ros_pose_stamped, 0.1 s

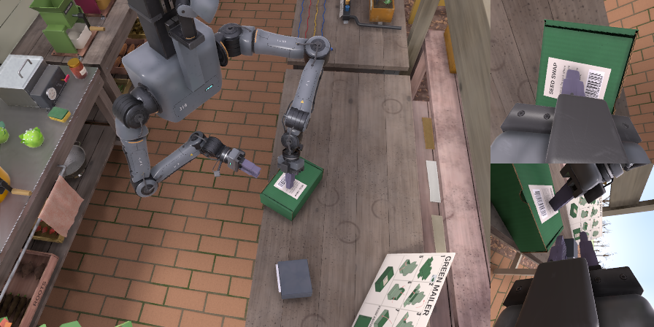R 413 -12 158, 95 25 -18, 17 4 98, 27. L 527 60 100, 30 -37 -88, -95 -17 -26, 0. Base. Camera 995 -475 1408, -43 31 -85, 69 72 -9
right_pose: {position: {x: 0.4133, y: -0.0122, z: 0.1575}, orientation: {x: 0.470, y: 0.606, z: 0.511, w: 0.389}}
right_gripper: {position: 0.0266}
left_pose: {position: {x: 0.5270, y: 0.0598, z: 0.0998}, orientation: {x: 0.724, y: -0.643, z: 0.246, w: 0.041}}
left_gripper: {position: 0.0000}
base: {forward: 0.0000, left: 0.0000, turn_left: 0.000}

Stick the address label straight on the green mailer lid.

right_pose: {position: {x: 0.4200, y: -0.0489, z: 0.1637}, orientation: {x: 0.470, y: 0.605, z: 0.511, w: 0.390}}
right_gripper: {position: 0.0397}
left_pose: {position: {x: 0.5264, y: 0.0598, z: 0.0924}, orientation: {x: 0.724, y: -0.643, z: 0.246, w: 0.041}}
